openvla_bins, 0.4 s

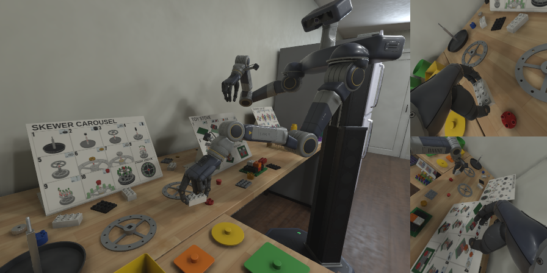R 143 -202 1042, -2 98 22, -65 15 -74, 38, tips 15 20 125, 24 73 126, 6 73 126, -10 40 66, -22 39 59. L -28 190 619, -3 98 21, 85 -8 51, 57, tips 15 -12 124, 24 -84 125, 6 -84 125, -10 -41 57, -22 -41 52. Base. Camera 373, 2 -98 -21

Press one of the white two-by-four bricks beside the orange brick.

128 128 128 128 128 128 101 128 128 128 128 128 128 128 128 128 128 128 128 128 128 128 174 98 182 127 181 139 113 128 128 128 128 128 128 128 128 128 128 128 128 128 128 128 128 128 128
